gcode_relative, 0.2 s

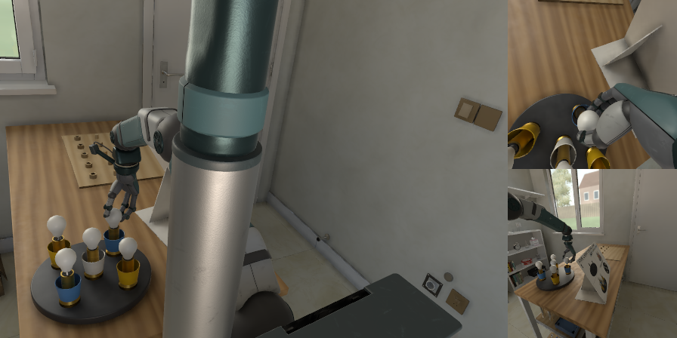R 677 37 156, -29 53 -80, 38 -70 -60, 38, tips 15 20 124, 21 73 125, 4 73 125. Base. Camera -235 280 796, 71 -55 -44, -55 -82 14

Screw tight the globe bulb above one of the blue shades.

G91 G1 X-0.3 Y-1.0 Z-0.2 A0.0 B0.0 C-5.0 S23.2
M100 (thumb) -0.8 1.0 0.7
M100 (index) 0.2 -1.8 0.7
M100 (middle) -0.1 -2.0 0.8
